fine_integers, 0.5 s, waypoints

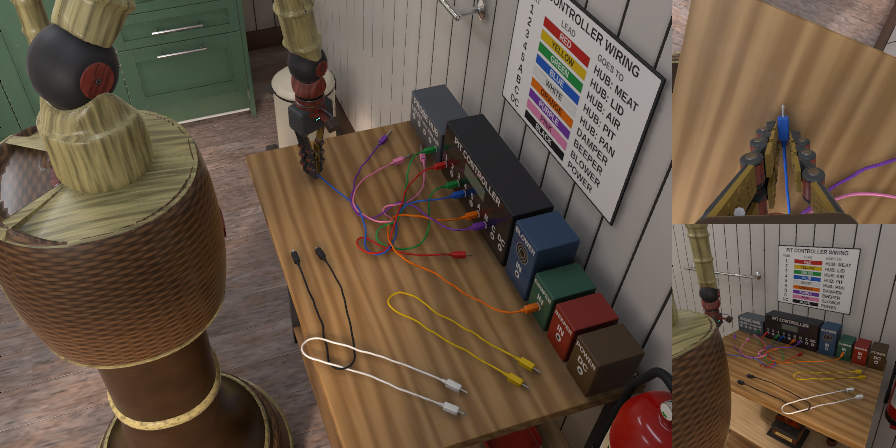R 449 255 30, 0 -1 -100, 92 39 -1, 12. Base. Camera 160 -952 1088, 19 68 -71, 96 -29 -3
44883,25544,3017,17314,26164,-147,1162,0,0,0

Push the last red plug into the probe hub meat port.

43205,29611,2617,17377,26174,-71,0,-8,0,0
